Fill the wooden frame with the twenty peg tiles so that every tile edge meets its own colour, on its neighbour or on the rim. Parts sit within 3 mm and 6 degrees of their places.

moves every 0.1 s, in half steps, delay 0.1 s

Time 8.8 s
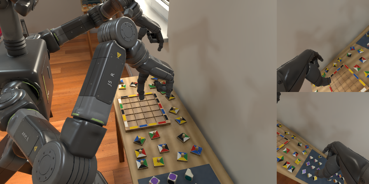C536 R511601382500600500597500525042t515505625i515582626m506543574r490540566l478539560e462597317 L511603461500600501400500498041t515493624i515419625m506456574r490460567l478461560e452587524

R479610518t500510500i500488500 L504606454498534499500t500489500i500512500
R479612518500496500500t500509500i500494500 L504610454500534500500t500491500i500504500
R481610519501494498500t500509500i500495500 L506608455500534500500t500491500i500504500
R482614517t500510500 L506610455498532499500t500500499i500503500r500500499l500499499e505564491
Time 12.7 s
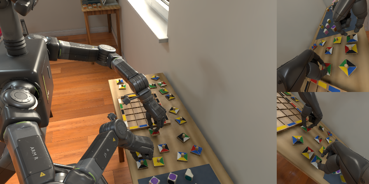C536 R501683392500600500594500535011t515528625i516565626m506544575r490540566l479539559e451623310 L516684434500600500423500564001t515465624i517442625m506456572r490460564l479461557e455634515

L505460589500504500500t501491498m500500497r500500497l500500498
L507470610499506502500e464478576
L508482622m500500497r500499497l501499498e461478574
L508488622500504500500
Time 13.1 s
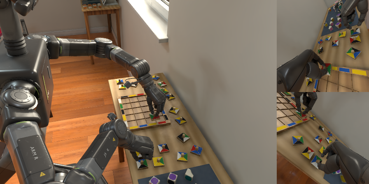C536 R501683392500600500594500535011t515528625i516565626m506544575r490540566l479539559e451623310 L517677454500600500425500566001t515465625i516442626m506456568r490460560l479460555e450629528

L504494611500506500500
L503506592m500499498r499499499l500499499
L503516572500502500500
L501524548500502500500
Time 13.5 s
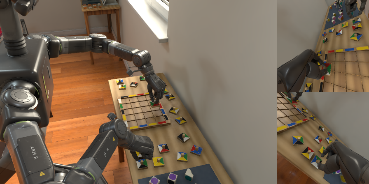C536 R501683392500600500594500535011t515528625i516565626m506544575r490540566l479539559e451623309 L519677475500600500427500568001t515465625i516442626m506456566r490459558l479459553e441627540

L501528528m500500499r500499499l500500499
L500518513
L498506504
hold
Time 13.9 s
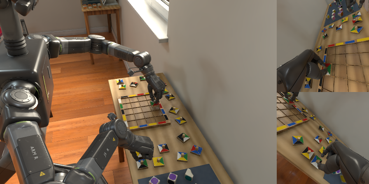C536 R501683392500600500594500535011t515528625i516565626m506544575r490540566l479539559e451623309 L519682481500600500428500569001t515465625i516442626m506455565r490458558l478459552e439630542

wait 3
L498498499
hold
hold
L497498501
hold
R497500501 L497500501
R497514501 L498510499500502500500
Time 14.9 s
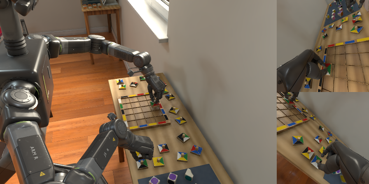C536 R501683392500600500594500535011t515528625i516565626m506544575r490540566l479539559e451623309 L519682480500600500427500569001t515465625i516442626m506455565r490458558l478459552e439630542

R497528501t500504500i500497500 L500518500500504500500
R497528501t500506500i500495500 L500522500
R497518501t500506500i500494500 L499518502t500494498i501507498
R497508501t500505500i500494500 L497512501t500498499i500502499
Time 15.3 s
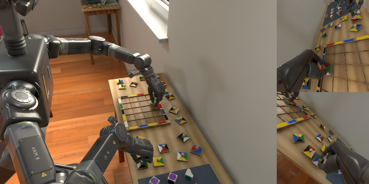C536 R501688392500600500594500535007t515531625i516563626m506544575r490540566l479539559e451625310 L519685480500600500429500570001t515465625i516442626m506455565r490458558l478459552e439632541

R497502501t500505500i501494500 L497506501t500501500i500499500
Rt500501500i500498500 Lt500501500i500498500
Rt500505498i501494498m500500499r500500499 L499498502t500501500i500498500
R497488501t500507497i501491496m500500497r500500497l500500497 L499488502t500502500i499498500
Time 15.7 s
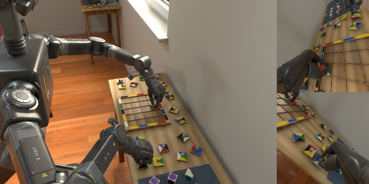C536 R501689392500600500594500535002t515535625i516559627m506544575r490540566l479539559e451625310 L519687480500600500429500570004t515467625i516441626m506455565r490458558l478459552e439633541

R498476504500498500500t501508497 L499474502t500505500i499494500m500500502r500500501l500501501
R499460515500492500500t501509498i501492498m500500497r500500497 L500460509500496500500t500505500i499493500m500501505r500500503l501502503
R501452532500484500500m500500497r500500497l501501498 L502456522500490500500i500496499m500500504r500501504l501502503e497474514
R502454560500472500500m500500497l501501498 L508466536498482499500m500499504r500500504l500501505e491476518
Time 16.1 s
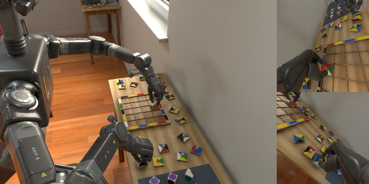C536 R501685393500600500593500537001t515535624i516558625m506544572r490540563l479539556e452624310 L519683481500600500428500569010t515471625i515436626m507456567r490458559l478460553e439631542

R502460585500462500500m500500497r500500497l500501498 L510482549498476499500m500500502r500499503l500500504
R503470606500452500500 L515494562500470500500m500500502r500500502
R504480616500446500500m500500497r500501498l500501498e572510570 L515498569500466500500m500500502r500500502l501500502
R503488622501444498500e571508579 L515498574500464500500m500500502
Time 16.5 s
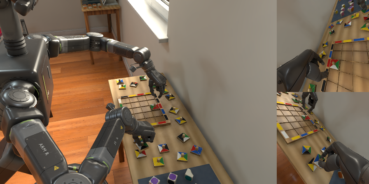C536 R502677409500600500580500560001t515535625i516558626m506544568r490540560l479540554e462625318 L522679490500600500418500557012t515472625i515434625m507456571r490458563l478461558e436627545

R502494624501442498500 L516496572501464498500r500501501l500500501
R500498623500442500500m500500498r499501499 L516496572501464498500m500500502r500501501
R504498620500442500500 L517498570500464500500
R504496620503444499500 L516498572502464501500m500501501r500501501
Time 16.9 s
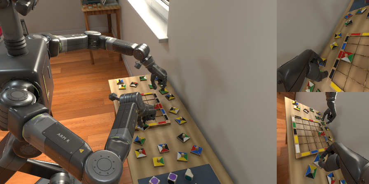C536 R503676435500600499549501587001t515535625i516558626m506544566r490541558l479541553e476627337 L526679505500600500406501533012t515472625i515434625m507456573r490459565l479461559e433626549

R504498620503444499500 L517498570502464501500
R504498620501442498500 L517496570501464498500
R503498617501442498500 L515496569501464498500
R503496613501446498500 L514498567500466500500e503492499
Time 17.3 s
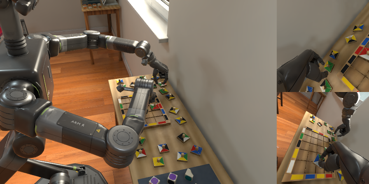C536 R504676461500600499509501600001t515535625i516558626m507544565r490542558l478541553e486628361 L530679521500600500400500507012t515472625i515434625m507457574r490460566l478461560e431626550

R503498601501452498500 L514498559500470500500
R503504583503460499500 L511502547502474501500
R503514563503468499500 L507508533502480501500
R502524539501478498500 L505516521501488498500
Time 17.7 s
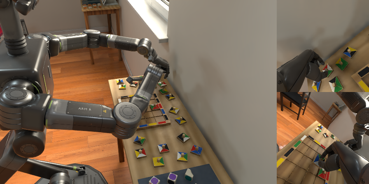C536 R504677483499600500474500596001t515535625i516558626m507544564r490542558l478541553e486629388 L533679534500600499401500484012t515472625i515434625m507457574r490460566l478461560e432625549

R499528522501488498500 L502522513501492498500
R498518508 L500518504
hold
R500498496
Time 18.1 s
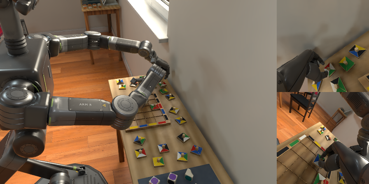C536 R505682490500600500463500593001t515535625i516558626m507544564r490542558l478541553e483631398 L534684538500600500403500477012t515472625i515434625m507457574r490460566l478461560e433627548

hold
hold
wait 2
R500498496
hold
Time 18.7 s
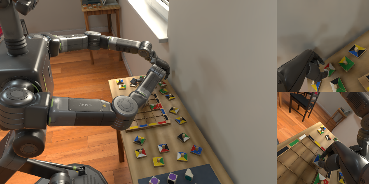C536 R505682490500600500463500593001t515535625i516558626m507544564r490542558l478541553e483631398 L534684538500600500403500478012t515472625i515434625m507457574r490460566l478461560e433627548

Rt502508497r500501499
hold
hold
R496506498500504500500
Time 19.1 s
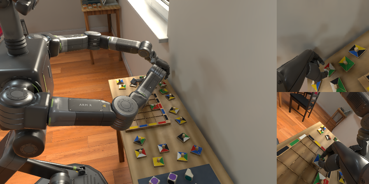C536 R505682489500600500463500593001t515535624i516558626m507544564r490542558l478541552e483631398 L534684538500600500403500478012t515472625i515434625m507457574r490460566l478461560e433627548

R496516498500508500500e502502496
R496520498500508500500
R498516499t501506499i501493498
R496512498500500500500t500502499i500498499
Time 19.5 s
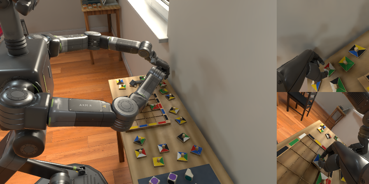C536 R505685489500600500467500595001t516535624i516558626m507544564r490542557l478541552e484632397 L534684538500600500403500478012t515472625i515434625m507457574r490460566l478461560e433627548

R497506496t500499500i500501500
Rt500499500i500502500
Rt500498500i500502500
R498488499t500498500i499502500
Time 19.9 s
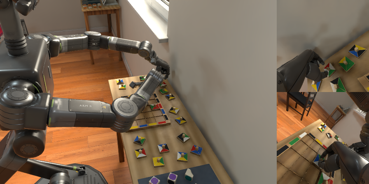C536 R505687489500600500467500595003t515533624i516559626m507544564r490542557l478541552e483633397 L534684538500600500403500478012t515472625i515434625m507457574r490460566l478461560e433627548

R500476496500502500500t500495500i499506500m500500502r500499501l500499501
R508460486500508500500r500500503
R519454469500518500500i500504499m500497504r500500504l501497503
R535466446501534498500m500497505r500499503l501498503
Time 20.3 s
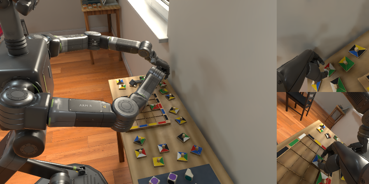C536 R505683488500600500470500595010t515529624i515564626m507544566r490542559l478541553e484631396 L534684538500600500403500478012t515472625i515434625m507457574r490460566l478461560e433627548

R548484426500546500500r500500502l500499505
R560494408500558500500m500500502r500500502l500501503e510488405
R571496397500566500500m500501502r500500502l500501503e503484400
R573498392500568500500r500500502e498484406
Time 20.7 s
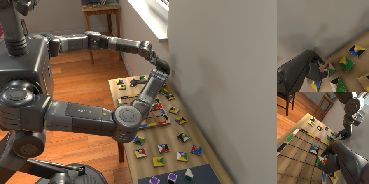C536 R515679474500600500501500600010t515528624i515566625m507541571r490542562l478539558e487628379 L534684537500600500403500478012t515472625i515434625m507457574r490460566l478461560e433627548

R573500392500570500500r500500502e492486417
R572498394500570500500i500499500m500501501e489488426
R572496394500570500500m500501501r500499501e488490437
R567496400500564500500m500501501e490492451
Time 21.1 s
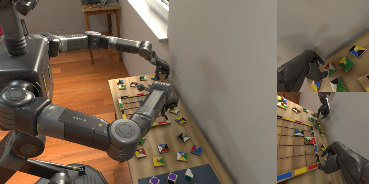C536 R531679452500600500549500587011t515528624i515566625m507542572r490542565l478539559e486625360 L534684538500600500403500478012t515472625i515434625m507457574r490460566l478461560e432627548

R562498409500558500500m499501502r500499501e490494463
R551504425500550500500
R537508443500538500500
R525518461500526500500
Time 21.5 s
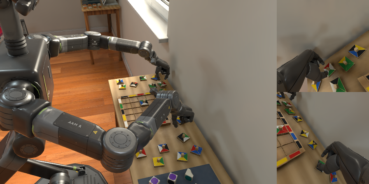C536 R545679433500600500581500559011t515528624i515565625m506543574r490540566l478539559e484624351 L534684537500600500403500478012t515472625i515434625m507457574r490460566l478461560e433627548

R515524476498516499500
R506518489
R499506497
hold
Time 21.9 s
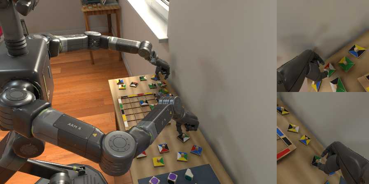C536 R549683427500600500588500547011t515528624i515565625m506543574r490540566l478539559e483626350 L534684537500600500403500478012t515472625i515434625m507457574r490460566l478461560e433627548

hold
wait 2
R497498501
hold
hold
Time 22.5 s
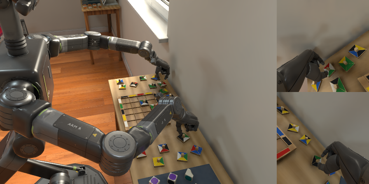C536 R549683427500600499588500547011t515528624i515565625m506543574r490540566l478539559e483626350 L534684537500600500403500478012t515472625i515434625m507457574r490460566l478461560e433627548

hold
L498512499
L499526497t501495499i500502500
L499528497t500493499i500505500
L499518497t500494500
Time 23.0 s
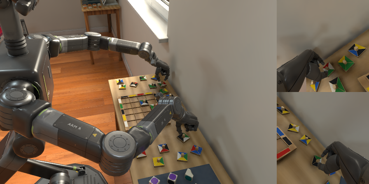C536 R549683427500600499588500547011t515528624i515565625m506543574r490540566l478539559e483626350 L534687537500600500403500478011t515471625i515435625m507457574r490460566l478461560e433628548

L498508499t500496500i500505500
L496502498t500497500i500505500
Lt500496500i501505500
L498496499t500498499i500503499
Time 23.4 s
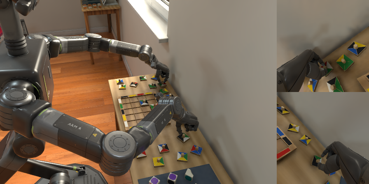C536 R549683427500600499588500547011t515528624i515565625m506543574r490540566l478539559e483626350 L534689537500600500403500478002t515465624i515440626m507457574r490460566l478461560e433630547

L498488499t501494498i501506498m500500498r500500498l501500498
L497476496500498500500t501493497i501507497m500500497r500500497
L491460491500492500500t501492498i501507498m500500497r500500497l501500497
L484452483500482500500i501507498m500500497r500500497e497476510
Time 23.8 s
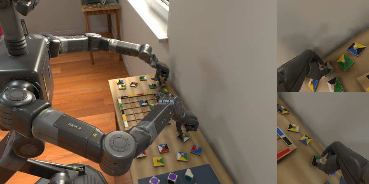C536 R549684427500600499588500547011t515528624i515565625m506543574r490540566l478539559e483626350 L534688537500600500403500477001t515465624i516441625m507457572r490460564l479461558e433629548

L473454470500468500500m500500497r500500497l500500498
L462462457500456500500m500500497r500500497l500500498
L454470446500446500500
L449478439500438500500m500500497r500499498l500499498
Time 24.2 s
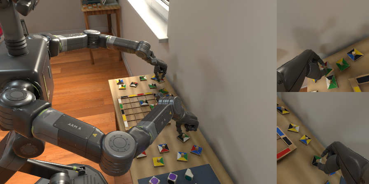C536 R549683427500600499588500547011t515528624i515565625m506543574r490540566l478539559e483626350 L529679531500600500410500457000t515464624i516441626m507456569r490460561l479461555e432625550

L444490434499434502500
L443498436501432503500e539510462
L444500434501432503500m500499498r499499499l500499499e542512455
L446498435501434503500e542516450
